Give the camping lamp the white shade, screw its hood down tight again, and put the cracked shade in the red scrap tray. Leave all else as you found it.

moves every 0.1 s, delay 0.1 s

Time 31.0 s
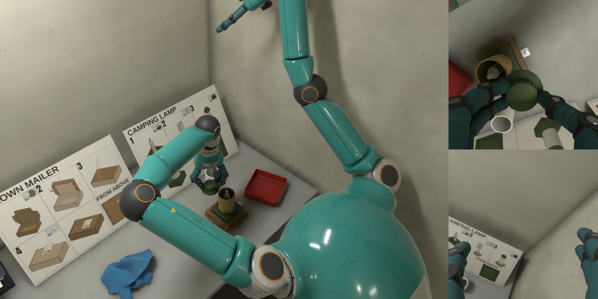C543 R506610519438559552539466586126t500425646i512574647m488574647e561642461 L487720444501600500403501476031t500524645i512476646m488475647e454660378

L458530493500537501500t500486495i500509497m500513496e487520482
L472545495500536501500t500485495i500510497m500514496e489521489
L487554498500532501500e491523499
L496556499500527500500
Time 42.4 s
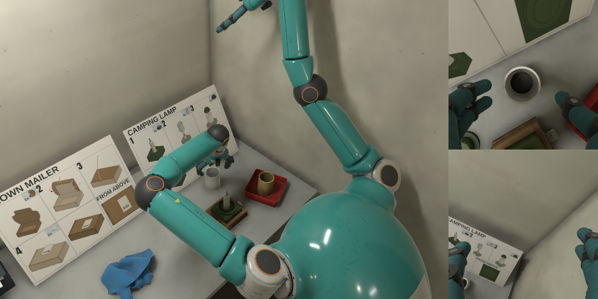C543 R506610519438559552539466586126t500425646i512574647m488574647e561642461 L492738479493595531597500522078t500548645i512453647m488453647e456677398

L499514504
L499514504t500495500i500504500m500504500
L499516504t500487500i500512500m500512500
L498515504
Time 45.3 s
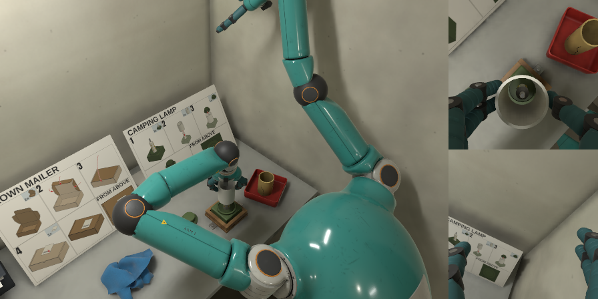C543 R506610519438559552539466586126t500425646i512574647m488574647e561642461 L504730447502595532600500492049t500533645i512468646m488466647e448672377

L500513500
L500504500
hold
hold
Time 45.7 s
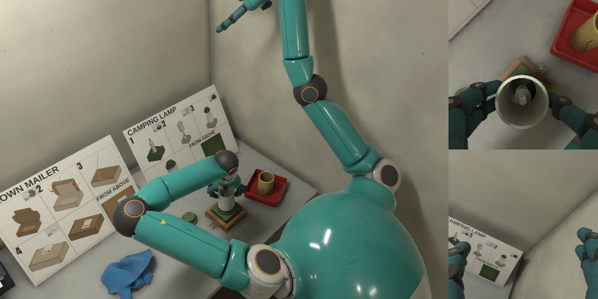C543 R506610519438559552539466586126t500425646i512574647m488574647e561642461 L504735447502595532600500492049t500533645i512468646m488466647e448673377

L501501499
L501502499
L501503499
L500504500
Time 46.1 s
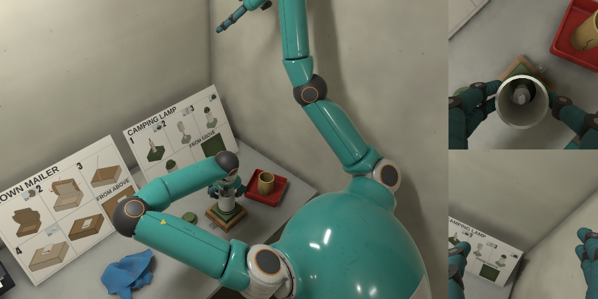C543 R506610519438559552539466586126t500425646i512574647m488574647e561642461 L504735446502595532600500492049t500533645i512468646m488466647e448673377

L500505500
L500506500
L500505500
L500504500
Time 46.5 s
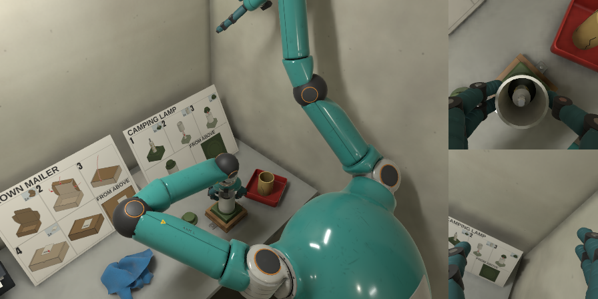C543 R506610519438559552539466586126t500425646i512574647m488574647e561642461 L504738446502595532600500492049t500533645i512468646m488466647e448675378

L500503500
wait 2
Lt500492498i500506499m500507499
Lt500501500i500501500m500501500
Lt500502500i500499500m500498500
Lt500502500i500498500m500497500
Li500498500m500498500
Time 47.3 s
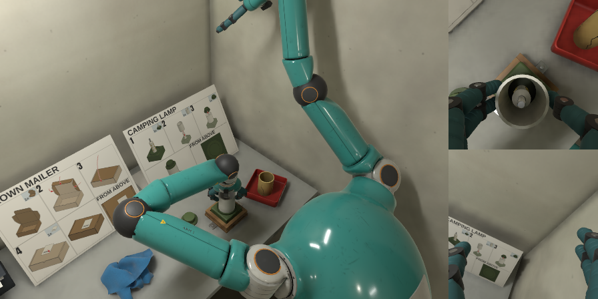C543 R506610519438559552539466586126t500425646i512574647m488574647e561642461 L504738446502595532600500492052t500535645i512467647m488465647e448675378

hold
L500495499t500508500i500491500m500492500
L500486498t500512500i500488500m500489500
L499475496499494498500m500491500
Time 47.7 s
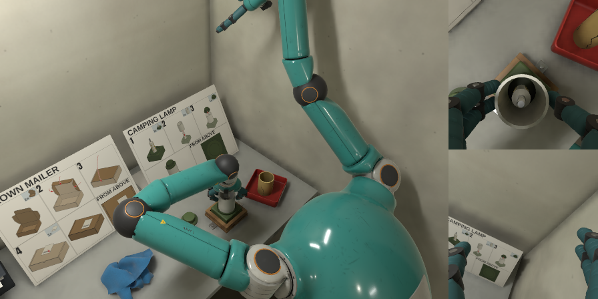C543 R506610519438559552539466586126t500425646i512574647m488574647e561642461 L504738446502595532600500492057t500537645i512463647m488462647e448675378

L498466495498484495500
L493466494496473492500t500495500i500505500m500505500e503482488
L485474495495464489500t500495500i500508500m500509500e502486486
L479485496494460489500t500495500i500505500m500505500e500492487
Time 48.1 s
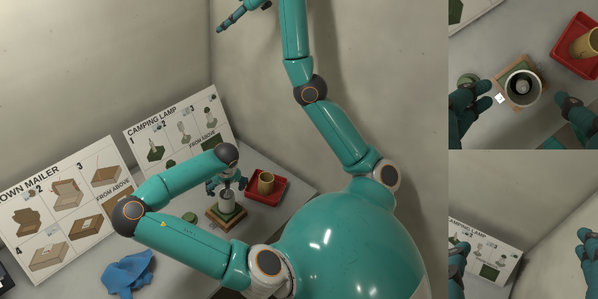C543 R506610519438559552539466586126t500425646i512574647m488574647e561642461 L502724444502596529597491522071t500545645i512456647m488456647e449667372

L475494498494458489500t500495500i500505500m500505500e500495489
L475500499494458490500t500495500i500504500m500504500
L476502499494458491500t500499500i500501500m500501500
L477503499494458492500t500496500i500504500m500504500
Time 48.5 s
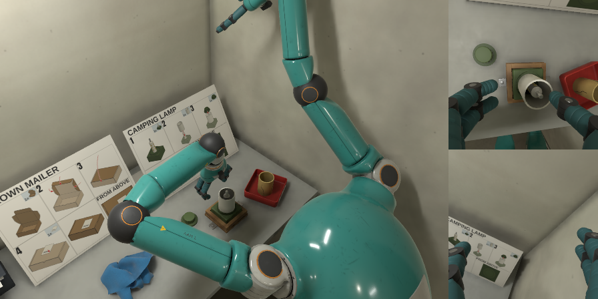C543 R506610519438559552539466586126t500425646i512574647m488574647e561642461 L493721443502597522569482571060t500540645i512462647m488462647e448666369

L477504498494458493500t500498500i500502500m500501500
L478506499494457494500t500494499i500504499m500504499e500499498
L479508499494457495500t500499500i500500499m500500499e501497499
L481511499495457496500t500501500i500499500m500499500
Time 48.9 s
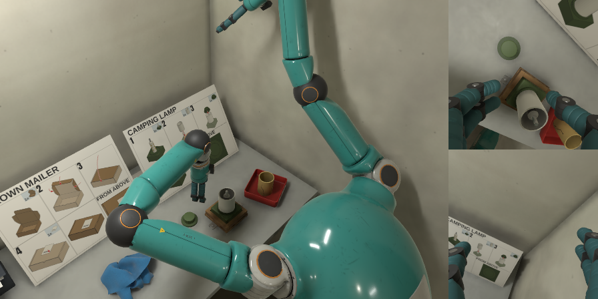C543 R506610519438559552539466586126t500425646i512574647m488574647e561642461 L482724442501599513502487599053t500535645i512465646m488465646e448667367

L482515499495457496500
L483519499494457497500
L485524500494457498500
L488529500495460499500e499505507
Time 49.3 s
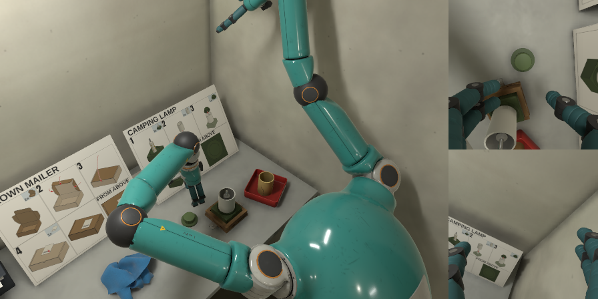C543 R506610519438559552539466586126t500425646i512574647m488574647e561642461 L475729441501600506447495585056t500537645i512464646m488464647e448668368

L491534500496466500500e499506508
L495532500498477500500
L498527499499489500500
L500517499
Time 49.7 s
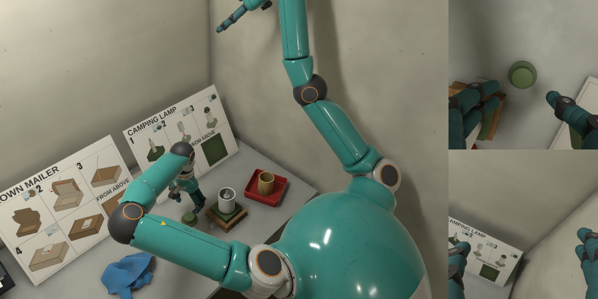C543 R506610519438559552539466586126t500425646i512574647m488574647e561642461 L471745441500600500412500548056t500537645i512464647m488464647e447672372

hold
hold
hold
hold
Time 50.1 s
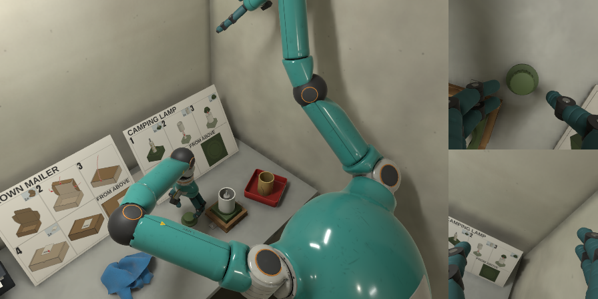C543 R506610519438559552539466586126t500425646i512574647m488574647e561642461 L471747441500600500412500547056t500537645i512464647m488464647e446673372

L500506500
L500513500
L501517500
L501518501
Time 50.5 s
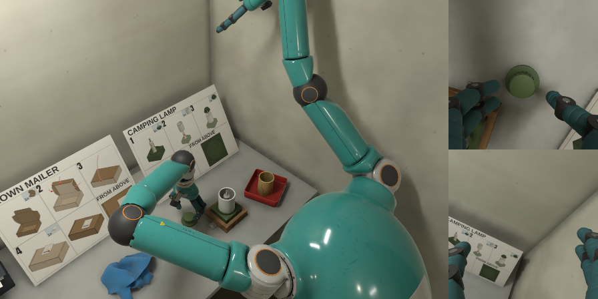C543 R506610519438559552539466586126t500425646i512574647m488574647e561642461 L471751441500600500412500547056t500537645i512464647m488464647e446674372

L501515500
L500512500t500496500i500504500m500504500
L500510500t500488500i500512500m500512500
L500508500i500512500m500512500
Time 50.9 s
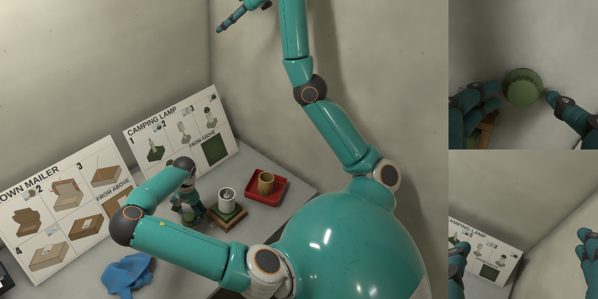C543 R506610519438559552539466586126t500425646i512574647m488574647e561642461 L471758441500600500412500547049t500533645i512467647m488467647e446678374

Lt500489500i500512500m500512500
Lt500496499i500503499m500503499
Lt500491497i500506498m500506498
Lt500486495i500510497m500510497
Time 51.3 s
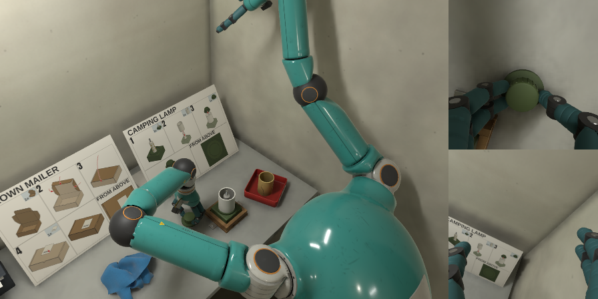C543 R506610519438559552539466586126t500425646i512574647m488574647e561642461 L471759441500600500412500547034t500526645i512475647m488475647e446678374

L499499500t500486495i500511497m500511497
L500489500t500486496i500512497m500512497
L500476500500498500500
L500461500500490500500e504480492
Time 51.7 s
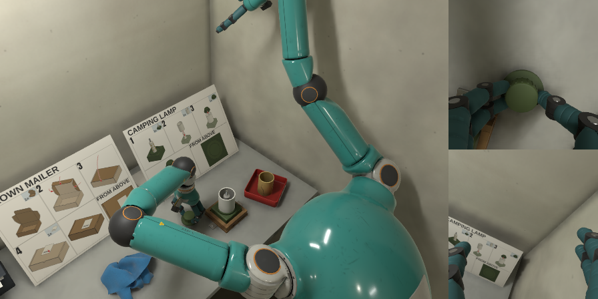C543 R506610519438559552539466586126t500425646i512574647m488574647e561642461 L471756441500600500412500547031t500524645i512476646m488476646e446678374

L500451500500482500500i500511497m500511497e507475494
L501446501500475500500
L504446501500469500500
L515451503499466500500
